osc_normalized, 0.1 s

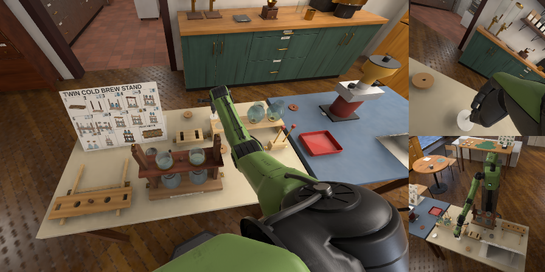R 687 -352 86, 5 -2 -100, 89 -45 6, 5, tips 14 35 125, 21 56 125, 4 54 125, -10 40 66. Base. Head -25 52. Camera 118 -32 685, 56 -26 -79, -42 -91 0

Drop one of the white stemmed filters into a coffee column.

[-0.008, -0.031, 0.128, 0.013, -0.002, -0.036, 1.00, 0.000, 0.000, 0.000, 0.000, 0.000, 0.000, 0.000, 0.000, 0.000, 0.000, 0.000, 0.000, 0.000, 0.000, 0.000, 0.000, 0.000]
